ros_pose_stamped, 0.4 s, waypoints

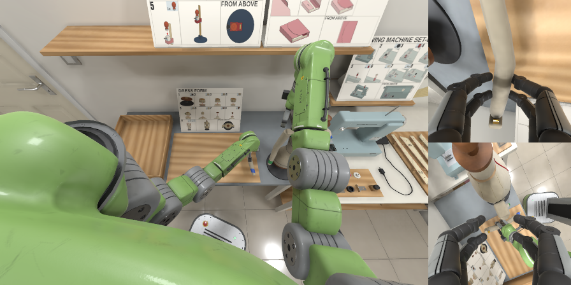R 594 -97 1176, 1 -16 -99, -100 5 -2, 48, tips 18 -32 147, 18 32 147, -18 32 146, -18 -32 147. L 607 10 851, 45 -6 -89, -26 94 -20, 24, tips 18 20 146, 18 -20 146, -18 -19 146, -18 23 146. Base. Camera 98 27 1664, 48 21 -85, 40 -92 0
right_pose: {position: {x: 0.5939, y: -0.0969, z: 1.1758}, orientation: {x: 0.688, y: -0.721, z: 0.063, w: 0.051}}
right_gripper: {position: 0.0482}
right_thumb: {thumb_x: 0.0184, thumb_y: -0.0320, thumb_z: 0.1469}
right_index: {index_x: 0.0184, index_y: 0.0322, index_z: 0.1468}
right_middle: {middle_x: -0.0184, middle_y: 0.0321, middle_z: 0.1465}
right_ring: {ring_x: -0.0184, ring_y: -0.0322, ring_z: 0.1467}
left_pose: {position: {x: 0.6070, y: 0.0103, z: 0.8511}, orientation: {x: -0.153, y: 0.961, z: -0.069, w: 0.221}}
left_gripper: {position: 0.0235}
left_thumb: {thumb_x: 0.0183, thumb_y: 0.0198, thumb_z: 0.1459}
left_index: {index_x: 0.0184, index_y: -0.0197, index_z: 0.1459}
left_middle: {middle_x: -0.0184, middle_y: -0.0189, middle_z: 0.1458}
left_ring: {ring_x: -0.0184, ring_y: 0.0225, ring_z: 0.1460}
base: {forward: 0.0000, left: 0.0000, turn_left: 0.000}

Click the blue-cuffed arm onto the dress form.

right_pose: {position: {x: 0.6044, y: -0.0742, z: 1.1625}, orientation: {x: 0.507, y: -0.860, z: 0.035, w: 0.049}}
right_gripper: {position: 0.0478}
right_thumb: {thumb_x: 0.0184, thumb_y: -0.0323, thumb_z: 0.1465}
right_index: {index_x: 0.0184, index_y: 0.0319, index_z: 0.1468}
right_middle: {middle_x: -0.0184, middle_y: 0.0327, middle_z: 0.1465}
right_ring: {ring_x: -0.0184, ring_y: -0.0328, ring_z: 0.1467}
left_pose: {position: {x: 0.6107, y: 0.0059, z: 0.9080}, orientation: {x: -0.077, y: 0.898, z: -0.099, w: 0.422}}
left_gripper: {position: 0.0089}
left_thumb: {thumb_x: 0.0182, thumb_y: -0.0054, thumb_z: 0.1335}
left_index: {index_x: 0.0184, index_y: 0.0164, index_z: 0.1268}
left_middle: {middle_x: -0.0184, middle_y: 0.0186, middle_z: 0.1245}
left_ring: {ring_x: -0.0184, ring_y: -0.0158, ring_z: 0.1262}
base: {forward: 0.0000, left: 0.0001, turn_left: 0.000}
